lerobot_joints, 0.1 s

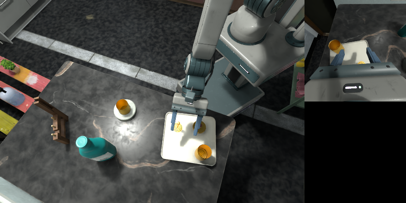R joints -2 34 16 127 142 24 8, 553 226 118, 50 52 -69, 72 -70 0, 70. Torso joints 418. Camera 700 330 700, -16 -40 -90, -86 50 -7
{"j1.pos": -2.4, "j2.pos": 33.7, "j3.pos": 15.9, "j4.pos": 126.5, "j5.pos": 141.5, "j6.pos": 24.1, "j7.pos": 8.0, "grip.pos": 63, "t1.pos": 417.7}

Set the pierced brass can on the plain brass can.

{"j1.pos": -8.1, "j2.pos": 34.5, "j3.pos": 15.9, "j4.pos": 127.4, "j5.pos": 146.8, "j6.pos": 25.9, "j7.pos": 3.8, "grip.pos": 63, "t1.pos": 418.1}
